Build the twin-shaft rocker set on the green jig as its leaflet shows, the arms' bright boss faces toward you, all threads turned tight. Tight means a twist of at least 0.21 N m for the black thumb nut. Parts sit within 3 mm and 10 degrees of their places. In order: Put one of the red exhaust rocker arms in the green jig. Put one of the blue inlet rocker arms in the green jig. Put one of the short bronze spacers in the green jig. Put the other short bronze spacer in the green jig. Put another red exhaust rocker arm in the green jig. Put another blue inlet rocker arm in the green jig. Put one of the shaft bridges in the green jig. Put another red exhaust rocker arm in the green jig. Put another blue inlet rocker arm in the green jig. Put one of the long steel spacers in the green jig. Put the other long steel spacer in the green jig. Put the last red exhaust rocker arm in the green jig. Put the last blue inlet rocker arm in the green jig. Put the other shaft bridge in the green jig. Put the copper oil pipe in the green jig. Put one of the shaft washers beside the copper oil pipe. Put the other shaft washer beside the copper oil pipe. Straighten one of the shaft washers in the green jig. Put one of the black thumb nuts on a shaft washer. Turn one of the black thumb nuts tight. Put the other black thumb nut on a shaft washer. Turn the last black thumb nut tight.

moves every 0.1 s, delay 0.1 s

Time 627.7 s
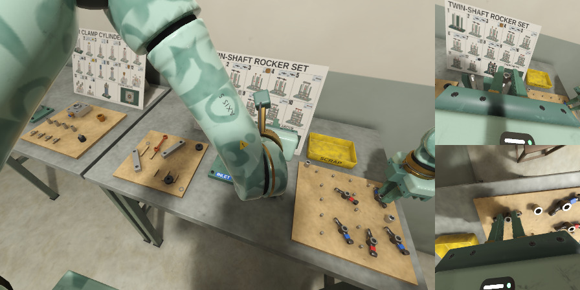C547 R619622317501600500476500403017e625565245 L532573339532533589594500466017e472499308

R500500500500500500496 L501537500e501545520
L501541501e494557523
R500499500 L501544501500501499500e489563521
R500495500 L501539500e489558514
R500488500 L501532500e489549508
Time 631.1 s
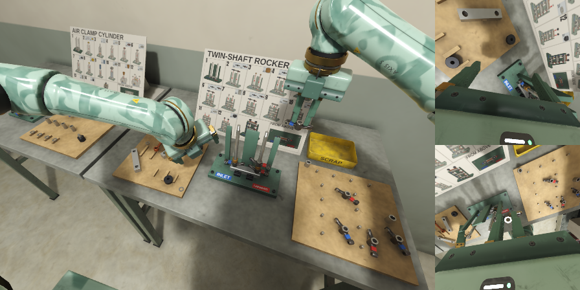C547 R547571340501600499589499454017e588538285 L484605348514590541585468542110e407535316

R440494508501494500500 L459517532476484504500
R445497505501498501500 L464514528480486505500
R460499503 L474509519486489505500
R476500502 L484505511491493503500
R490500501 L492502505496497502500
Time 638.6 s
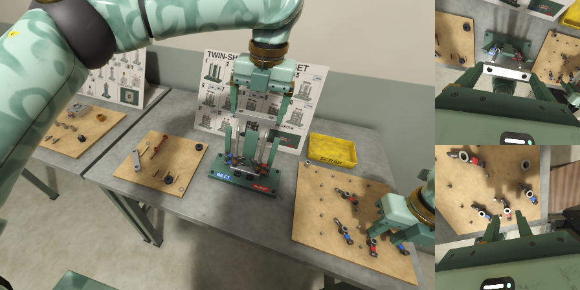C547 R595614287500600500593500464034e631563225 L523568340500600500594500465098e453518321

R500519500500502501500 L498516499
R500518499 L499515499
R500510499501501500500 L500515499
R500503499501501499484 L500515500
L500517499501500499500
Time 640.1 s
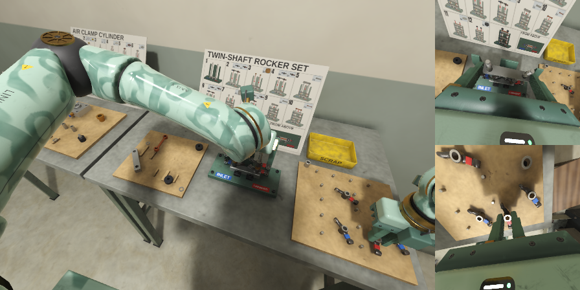C547 R595618287500600500592500460016e631565225 L523588341526567570594500465098e442532324

R500484500 L500516499526500490500
R500492500 L500527498515501494500
L500533498
L500527498
L500516498
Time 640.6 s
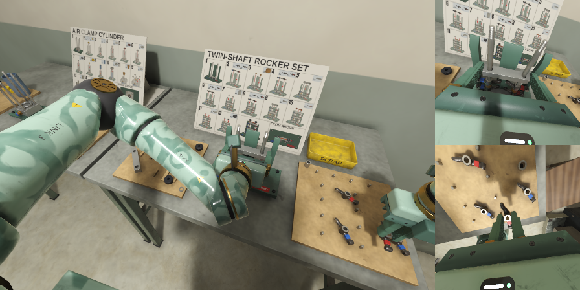C547 R595610287500600500592500460016e632561225 L523598341533533588594499465098e447550323

L500507498
L500503498499500500510
L500503499499500500507
hold
hold
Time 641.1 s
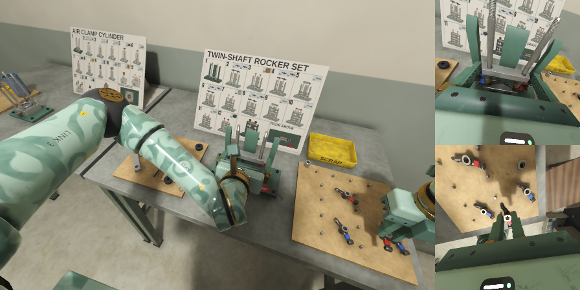C547 R595610287500600500592500460016e632561225 L523603341533533588594499465105e448553323

hold
hold
R495494504501504502500 L498496494
R488488510503511505500 L495492488500500499500e497499501
R477479518506520509500 L493485481497500492500
R468470525507529513500 L493480475494500483460
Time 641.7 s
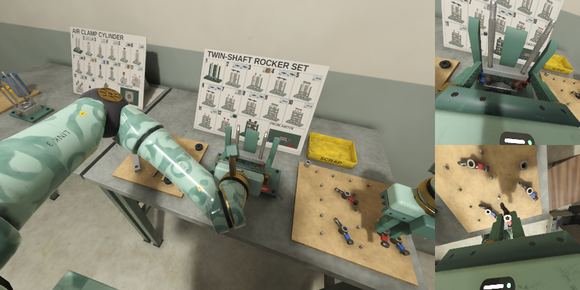C547 R593608289497600502588504453016e632561227 L522601338533533588594499465105e447553323

R462463530507534517500 L496480478490501472460
R459460533506537520500 L500482484487501462460e473507498
R458459535504538523500 L503482488484502458460e472505497
R457458535502537525500 L504482490482503458466e470504496
R457457534500535527500 L504479493481504459500e471502495
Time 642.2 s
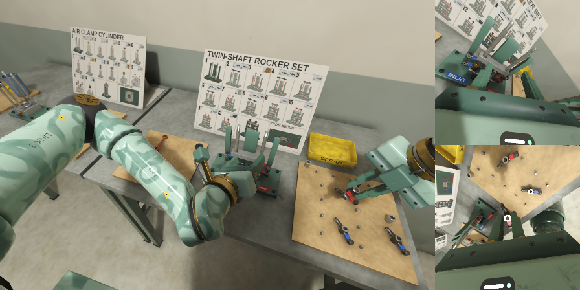C547 R573588306472593523537533413016e629558238 L521591328552527581576443470050e434556322

R458456534499534528500 L505474496480505459500e472500494
R458456534496533530500 L507470500480507460500e473498494
R459457534494531532500 L508468503479508461500e475498494
R462460532494527531500 L509464507478510462500e477498494
R466463528494523528500 L510461510478511464500e480499494
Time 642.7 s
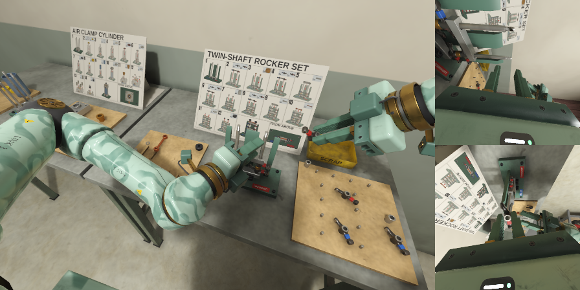C547 R550565325448573544461525411016e622557253 L525577327573506568511401497031e420556319

R475473520495516521500 L509462511480512467500e485500494
R485483512497510514500 L508466511482511472500e490502495
R493492505499505507500 L506475508487509480500e495505496
L504485505493506488500e498503498
R500499500 L502493503497503494500
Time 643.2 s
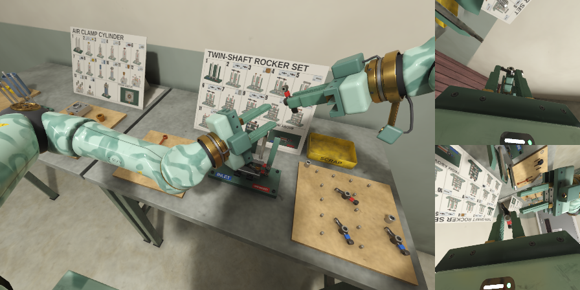C547 R539553334438558553435500424016e617558261 L529559332582483554460415534031e413557316

hold
hold
hold
hold
L503498502500500500495
L507497506
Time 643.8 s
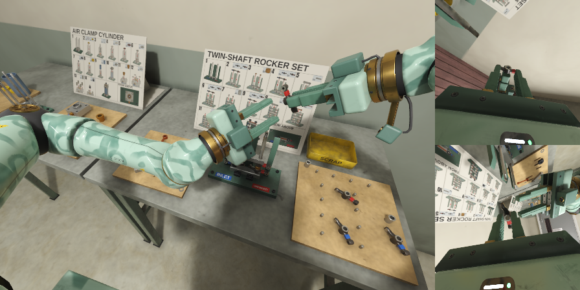C547 R539553334438558554435501424016e617558261 L530557333583480552457418538027e413558316

L511496509
L513495510
R500500499500500501500 L511495508
L508497505
L504499502
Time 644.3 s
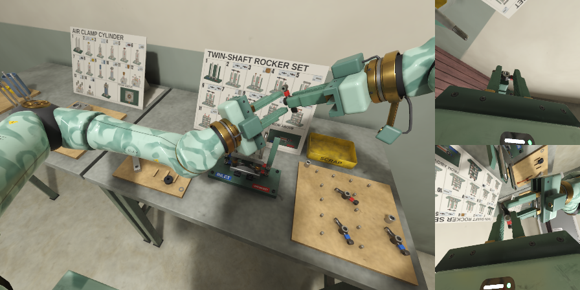C547 R539553334438557554435500424016e617558261 L536555338583480552457418538026e418557318

L502499500500500500485
hold
hold
hold
R499500500500500500514 L499499500500500500492
hold
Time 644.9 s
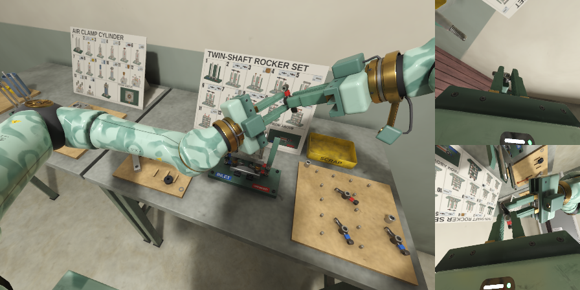C547 R539553334438557554435500424016e617558261 L536555339583481552457418538017e419557318

hold
R500499499
R501498498
R505495495
R510492491499501500500 L500500499501499501500
R516496485493504501500 L500501499503498504500
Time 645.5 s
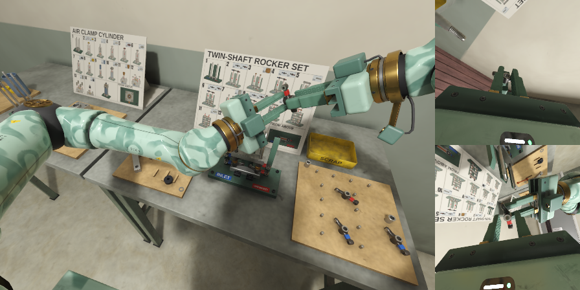C547 R540552333438557554435500424030e617557260 L536555339583481552457418538017e419557318

R521506480485510503500 L500501499507496509500e503485505
R523523478476518505500 L499503500512492518500
R523537477468526506500 L498505501518489527500
R524545476465532506500e511494483 L496506501521489533500e514463507
R525547475465535504504 L496506501523489537500e519458507
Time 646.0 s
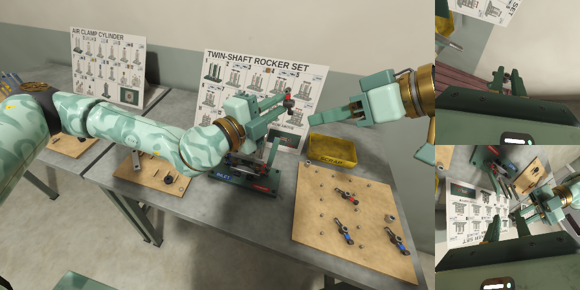C547 R550560323446570547419472449030e625552251 L536556339580492559478404517017e422548321

R525547475467537502500 L495506501523490540500e523456505
R525546475469539501500 L495507500523491541500e529458502
R525546475471541499500 L495506501522492542500e530459500
R526545474473542497500 L495505501521494542500e534461496
R526545474476543495500e501499497 L494505500519495543500e535460492
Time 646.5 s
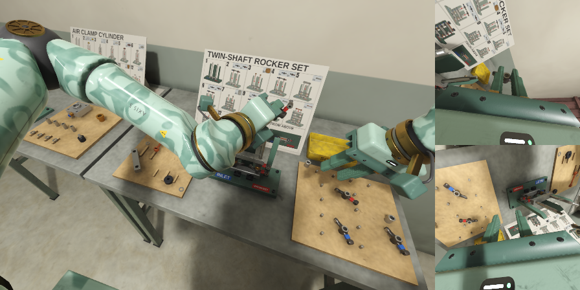C547 R564586310469591527415461535034e629550244 L533560339564518574550416477017e434525323

R525544475479544493500 L494504500518496543500e536461489
R523541476482542491500 L494504500516497541500e537466486
R521536478486538490500 L495503500513497536500
R515526484490528492500 L496501500508498526500
R509516490494518495500 L498501499505499517500
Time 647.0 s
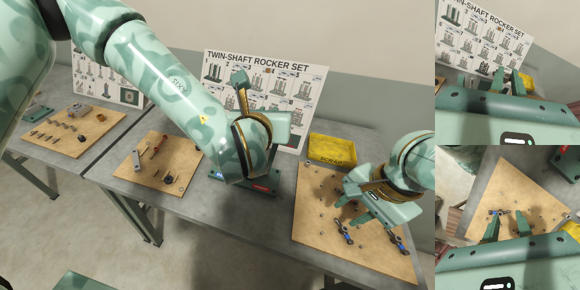C547 R577610297494600505467493594034e630550242 L530563340539532586592484465017e453506317

R504507495498509497500 L499500500502500508500
hold
L499499499500500500500
hold
hold
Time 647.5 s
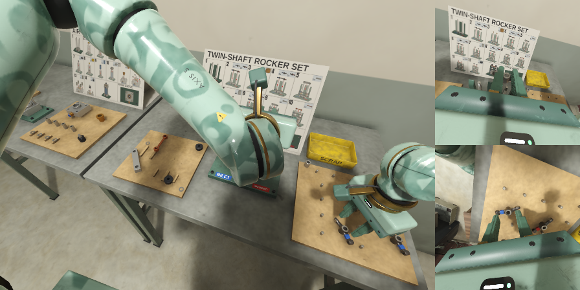C547 R579614294500600500483500599034e630551243 L530563340533534588594500465017e456504315

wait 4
R499500500
hold
hold
hold
R499507500500502500491 L503505499500498500500
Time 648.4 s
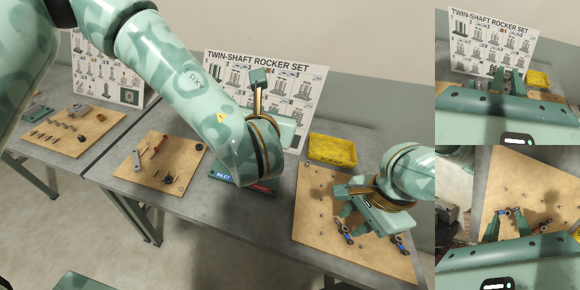C547 R579614294500600500483500599034e629551243 L529563339533534588594500465017e456504315

R498515500499504500500 L505511498500496500500
R499518500499504500500 L506515498500495500500
R500517500 L505516499500496500500
R499510499501501500500 L502514499
L500513498
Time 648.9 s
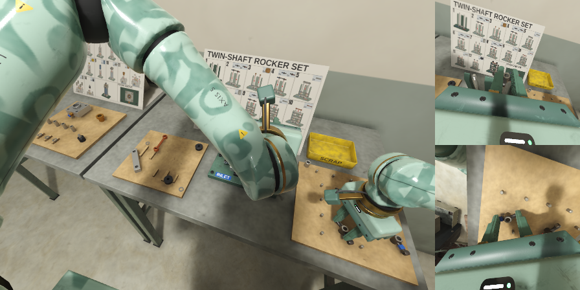C547 R578622294500600499488501599025e628554244 L532570339527534590596500471017e464507315

R499500499500500500488 L499515499
L500520499
L500528500
R500500500 L500536500
R500500500500500500496 L500537500
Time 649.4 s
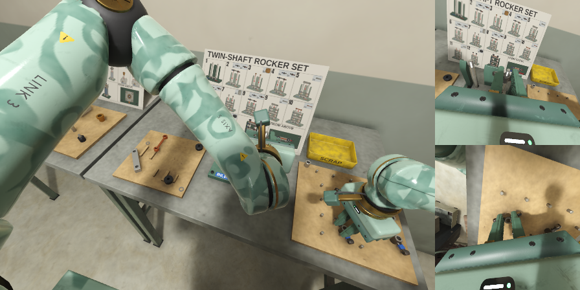C547 R578622295500600500488500599017e628555244 L532582339527534590596500471017e468515316

L500532500
R500495500 L500522500
R500488500 L500513500e499514503
R500478500 L500505500
R500472500 L500502500500500500510
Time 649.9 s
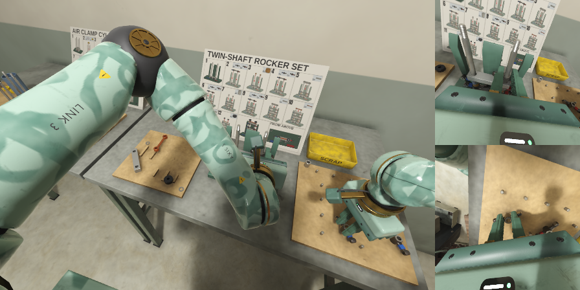C547 R578619294500600500488500599017e629554244 L532595339527534590596500471017e472527318

R500476500 L500500499500500500506
R500485499
R500493499
hold
R499499500
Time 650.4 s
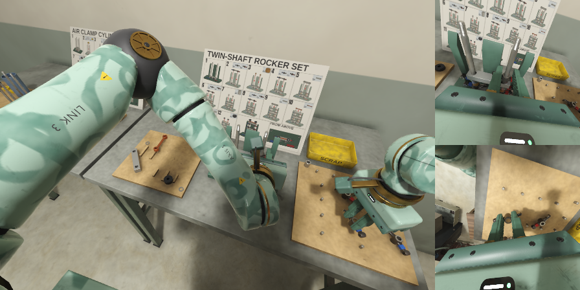C547 R578610294500600500488500599017e629548244 L532595339527534590596500471023e471528318

hold
L500499500
hold
R499499500500499500500 L500499499
R497496502500494500500 L498496494
R493490505500486500500 L496491488500500498500
R485482509500472500500 L492485480499500491500
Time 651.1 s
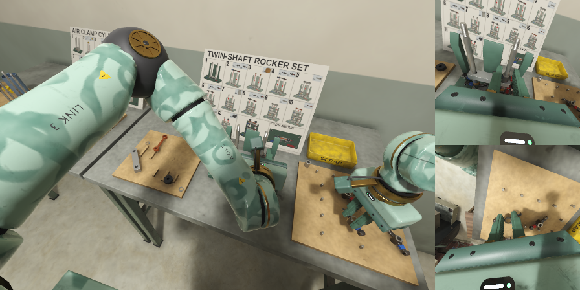C547 R577609295500600500481500598017e629548244 L531594337527534590596500471023e471528318

R479476513500460500500 L489483475499499482500
R475471516500452500500 L488486479498499470500
R473468518500448500500e482493530 L488490485496500459507
R471468519500446500500e479495531 L487491488494502454500
R471469519499446500500e477494530 L486491489493504454500
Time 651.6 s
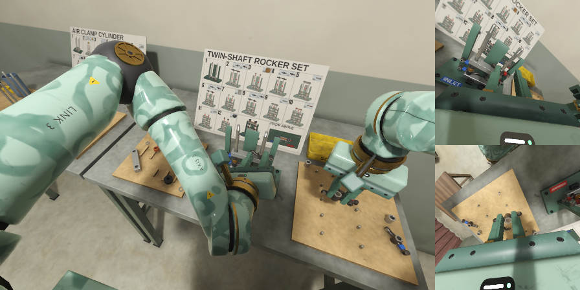C547 R565594303500600500415500552017e623544257 L526587327542521588583451472030e463533321

R472470518499446500500e475494529 L483489491492505454500e452541505
R472471519500446500500e474495527 L478487496490506454500e445537502
R471474520500446500500e472497527 L471485504488507455500e443518498
R471475520500446501500e469498525 L467482509487509455500e438507494
R472478521500446501500e469494523 L464480514486510458500e429503487
